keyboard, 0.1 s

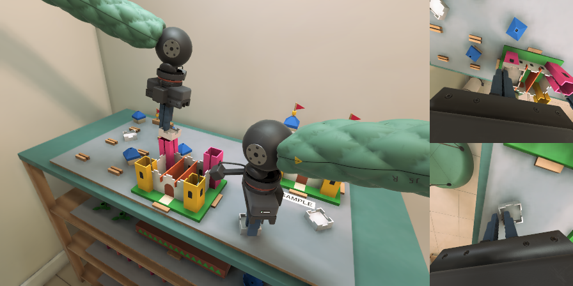R 100 399 327, 0 100 0, -3 0 100, 14. L -128 280 565, -16 99 -5, 88 12 -45, 2. Base. Camera 441, 2 51 86, 100 -5 0

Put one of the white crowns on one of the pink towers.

L> a2 f1 s1 x2
